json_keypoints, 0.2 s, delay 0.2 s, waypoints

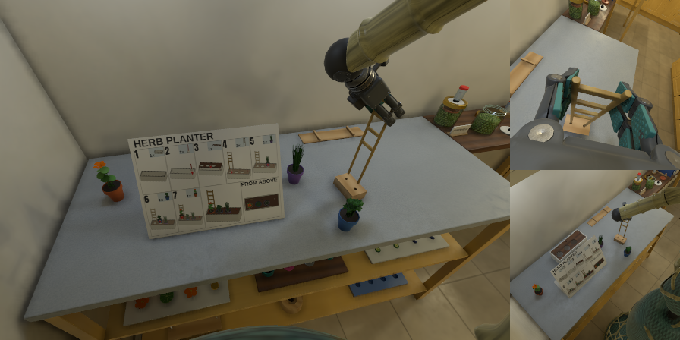R 649 -492 319, 10 -74 -66, -99 -14 0, 58. Base. Head -12 43. Camera 131 -17 666, 71 -15 -69, -21 -98 0
{"arm": {"points": [636.5, -402.4, 398.2, 687.7, -486.1, 319.0, 610.2, -497.3, 319.3]}, "base": [0.0, 0.0, 0.000], "head": [-0.211, 0.757]}

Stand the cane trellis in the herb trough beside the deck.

{"arm": {"points": [647.4, -396.5, 408.9, 694.7, -480.2, 329.1, 625.8, -490.2, 329.1]}, "base": [-0.1, 0.0, 0.000], "head": [-0.200, 0.747]}
